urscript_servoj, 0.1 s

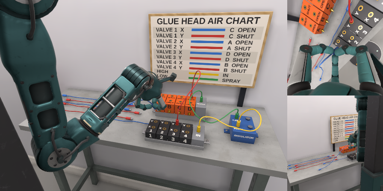R joints 32 -11 133 34 -67 144, 412 -107 129, 39 -1 -92, -92 -10 -39, 7, tips 0 -13 136, 7 4 132, -13 7 137. Torso joints 766. Base. Camera -190 -326 534, 80 35 -48, 37 -93 -5
servoj([0.5596, -0.1988, 2.3126, 0.5912, -1.1745, 2.5191])
rq_move(242)
set_thumb([0.000, -0.013, 0.136])
set_index([0.007, 0.004, 0.132])
set_middle([-0.013, 0.007, 0.137])
set_torso([0.766])
set_base([0.000, 0.000, 0.0000])

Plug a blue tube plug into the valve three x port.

servoj([0.8069, -0.1409, 2.1764, 0.7599, -1.1578, 2.5989])
rq_move(255)
set_thumb([0.000, -0.009, 0.133])
set_index([0.006, 0.004, 0.133])
set_middle([-0.007, 0.004, 0.132])
set_base([0.000, 0.000, 0.0003])
